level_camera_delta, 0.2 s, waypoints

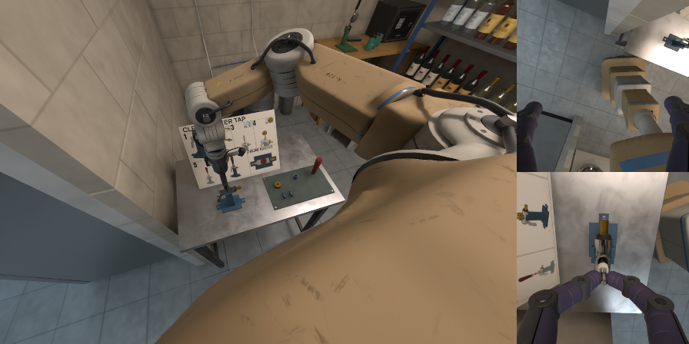R -123 529 343, 0 100 0, 30 0 -95, 3, tips 0 -9 146, 0 10 146. L -400 122 56, 0 100 0, 76 0 65, 126, tips 0 75 146, 0 -74 147. Base. Head -40 54. Camera 735, 0 81 58, 100 0 0

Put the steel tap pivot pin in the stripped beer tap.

R499505500500500500497t500507497i500490496 L500500500500500500500 B500500500
